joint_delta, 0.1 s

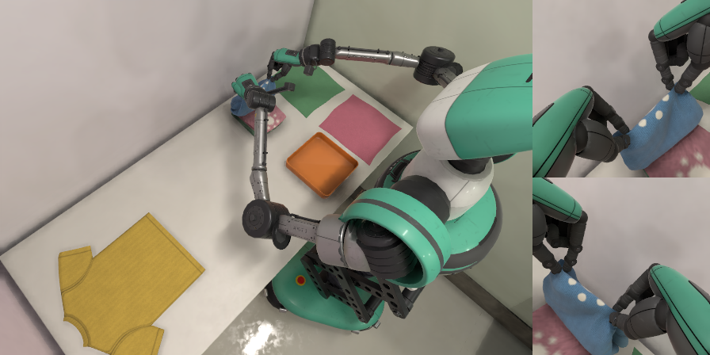R joints 69 48 -73 90 53 -34 35, 639 -134 174, 24 25 -94, 90 29 31, 0, tips 16 37 125, 17 52 126, 6 45 63, -10 43 56, -22 42 51. L joints 53 18 -50 84 27 -52 34, 634 -23 171, 23 -26 -94, -90 30 -31, 0, tips 12 -40 124, 16 -53 126, 7 -45 63, -10 -43 56, -22 -42 51. Torso joints 275. Base. Camera 125 531 992, 26 -39 -88, -71 -70 10

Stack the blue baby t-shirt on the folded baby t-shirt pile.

R488511499521486492515500t503532485i507469482m500500500r500500500l500500500 L491510489520495490516500t506471486i506530483m500500500r500500500l500500500 B500500500
